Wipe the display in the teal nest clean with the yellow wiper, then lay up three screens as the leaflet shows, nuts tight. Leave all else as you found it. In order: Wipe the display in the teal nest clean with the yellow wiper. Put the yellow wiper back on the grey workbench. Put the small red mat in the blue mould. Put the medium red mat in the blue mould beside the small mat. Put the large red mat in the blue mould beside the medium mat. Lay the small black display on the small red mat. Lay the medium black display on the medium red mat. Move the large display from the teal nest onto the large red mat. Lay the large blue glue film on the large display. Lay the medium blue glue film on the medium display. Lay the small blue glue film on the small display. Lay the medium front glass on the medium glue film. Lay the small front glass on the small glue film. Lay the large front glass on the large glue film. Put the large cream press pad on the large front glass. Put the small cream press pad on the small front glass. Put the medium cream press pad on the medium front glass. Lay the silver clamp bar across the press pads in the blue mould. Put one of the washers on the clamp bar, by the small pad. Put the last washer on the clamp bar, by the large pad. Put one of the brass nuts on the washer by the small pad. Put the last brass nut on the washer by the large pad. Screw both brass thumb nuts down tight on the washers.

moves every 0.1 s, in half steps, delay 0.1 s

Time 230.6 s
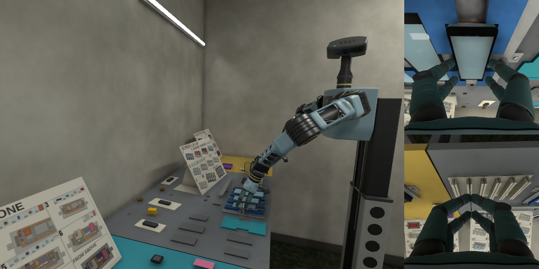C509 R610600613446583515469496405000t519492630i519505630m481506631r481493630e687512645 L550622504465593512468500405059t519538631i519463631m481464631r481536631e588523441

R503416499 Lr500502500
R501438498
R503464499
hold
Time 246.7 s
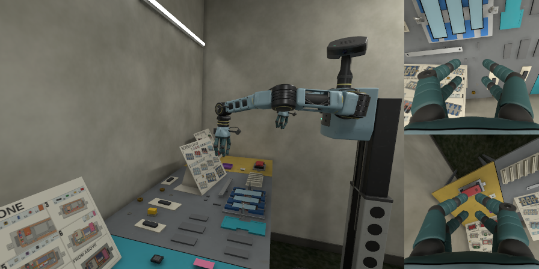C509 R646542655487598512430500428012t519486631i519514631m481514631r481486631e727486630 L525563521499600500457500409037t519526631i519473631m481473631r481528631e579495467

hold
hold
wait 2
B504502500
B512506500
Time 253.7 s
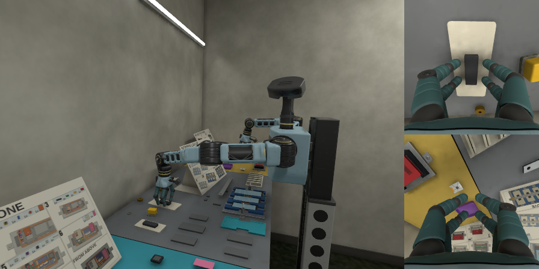C509 R577590645488598512430500429012t519486631i519514631m481514631r481486631e658533619 L454625512500600500458500409037t519526631i519473631m481473631r481527631e509551462

hold
L501502498
Lr500499500
hold
Li500499500
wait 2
Lt500490500i500511500m500511500r500489500
Lt500498499i500504499m500504499r500495499
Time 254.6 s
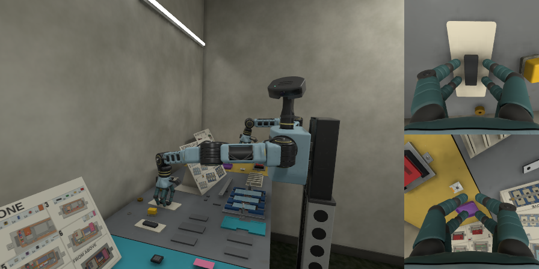C509 R577590645488598512430500429012t519486631i519514631m481514631r481486631e658533619 L454625512500600500458500409037t519526631i519473631m481474631r481527631e509551463

Lt500494499i500510498m500510498r500490498
Lt500492498i500514496m500513496r500486496
hold
hold
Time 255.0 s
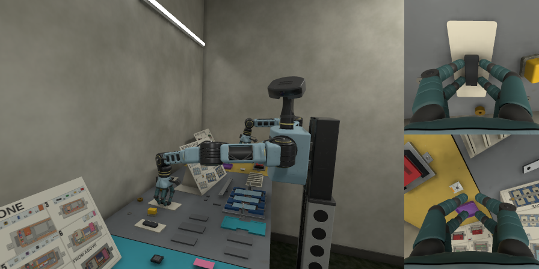C509 R577590645488598512430500429012t519486631i519514631m481514631r481486631e658533619 L454625512500600500458500409020t519518630i519482630m481482630r481518630e509551463

L502492497
L501476498e500482500
L501452498
L501428498
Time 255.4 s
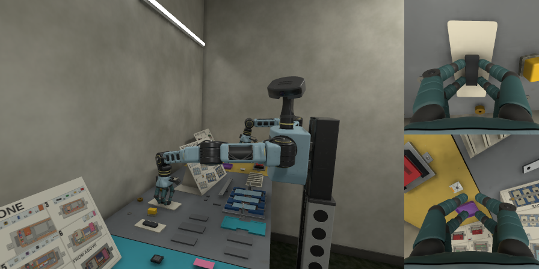C509 R577590645488598512430500429012t519486631i519514631m481514631r481486631e658533619 L453621512500600500458500409020t519518630i519483630m481482630r481518630e509549462

L502422497
L504432498
L502452497
hold
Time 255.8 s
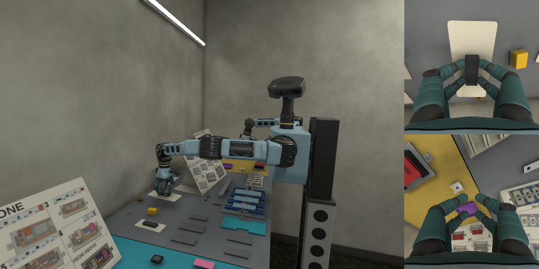C509 R577590645488598512430500429012t519486631i519514631m481514631r481486631e658533619 L454611512500600500458500409020t519518630i519483630m481482630r481518630e509544460

L501488498
hold
hold
hold
B497503500
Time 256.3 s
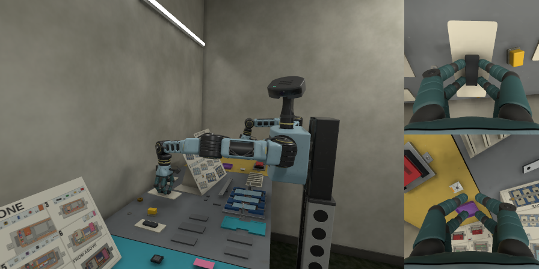C509 R577590645488598512430500429012t519486631i519514631m481514631r481486631e658533619 L454611512500600500458500409020t519518630i519483630m481482630r481518630e509543460

B489513501
B480524501
B476529501
B478526501
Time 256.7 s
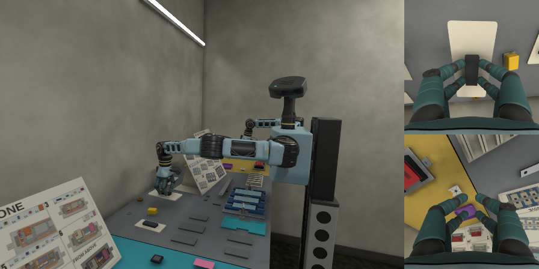C509 R581589635488598512430500429012t519486631i519514631m481514631r481486631e662533609 L458610502500600500458500409020t519518630i519483630m481482630r481518630e513543449

B486516501
hold
hold
hold
